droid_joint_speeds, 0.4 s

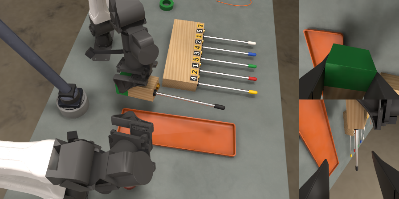R joints -1 -46 140 47 38 27, 214 -156 181, 41 78 -48, -8 55 83, 75. L joints 59 -2 111 56 86 43, 177 29 103, 8 -25 -97, 28 93 -22, 60. Camera 270 -436 781, -2 52 -85, 100 4 1

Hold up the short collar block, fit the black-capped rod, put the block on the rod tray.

[0.79, -0.72, 0.53, -0.87, 0.46, 1.13, 0.00, 0.38, -0.40, 0.31, -0.24, 0.00, 0.03, 0.34]
